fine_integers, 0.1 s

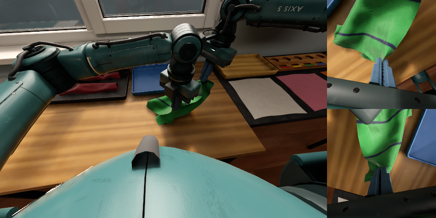R 473 -200 142, -6 17 -98, 83 56 5, 2. L 372 -77 107, 2 2 -100, -76 -65 -3, 2. Base. Head -6 52. Camera 105 -7 431, 62 -6 -78, -10 -99 0
47250,-19987,14170,-14121,-26564,-1823,197,37152,-7687,10676,-28324,13023,-220,230,0,0,0,-1008,8991

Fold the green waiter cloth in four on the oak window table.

46978,-19271,16169,-15005,-26333,-2167,0,37676,-6250,12975,-27596,14027,-401,97,0,0,0,-1001,8973
